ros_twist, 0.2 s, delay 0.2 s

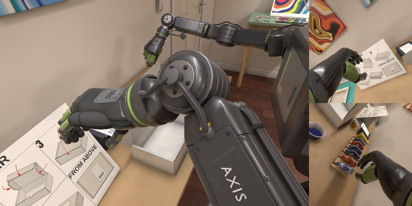R 621 -370 157, 31 -5 -95, 16 99 0, 20, tips 15 29 124, 24 64 125, 6 64 125, -10 40 66, -21 39 60. L 470 322 355, 38 0 -93, -93 1 -38, 40, tips 15 -19 124, 21 -74 125, 4 -75 126, -12 -75 122, -28 -77 109. Base. Camera 273 529 614, 29 -75 -60, -94 -33 -5

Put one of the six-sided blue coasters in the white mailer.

right_twist: {linear: {x: 0.000, y: 0.006, z: 0.002}, angular: {x: 0.00, y: 0.00, z: 0.00}}
right_gripper: {position: 0.020}
right_thumb: {thumb_x: 0.000, thumb_y: 0.000, thumb_z: 0.000}
right_index: {index_x: 0.000, index_y: 0.000, index_z: 0.000}
right_middle: {middle_x: 0.000, middle_y: 0.000, middle_z: 0.000}
right_ring: {ring_x: 0.000, ring_y: 0.000, ring_z: 0.000}
right_little: {little_x: 0.000, little_y: 0.000, little_z: 0.000}
left_twist: {linear: {x: 0.000, y: 0.007, z: -0.002}, angular: {x: 0.00, y: 0.00, z: 0.00}}
left_gripper: {position: 0.041}
left_thumb: {thumb_x: 0.000, thumb_y: 0.000, thumb_z: 0.000}
left_index: {index_x: 0.000, index_y: 0.000, index_z: 0.000}
left_middle: {middle_x: 0.000, middle_y: 0.000, middle_z: 0.000}
left_ring: {ring_x: 0.000, ring_y: 0.000, ring_z: 0.000}
left_little: {little_x: 0.000, little_y: 0.000, little_z: 0.000}
cmd_vel: {linear: {x: 0.000, y: 0.000}, angular: {z: 0.00}}
